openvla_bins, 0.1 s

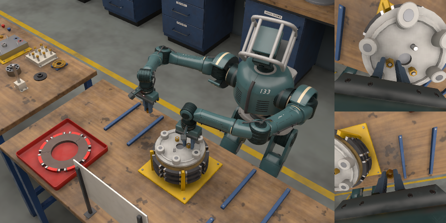R -93 -10 1874, 3 74 68, -77 -41 49, 18. L 98 154 1764, 3 74 67, -87 -31 39, 29. Base. Camera 1490, -3 -74 -68

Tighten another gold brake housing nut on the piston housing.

128 128 128 128 128 128 3 128 128 128 126 94 98 68 128 128 128
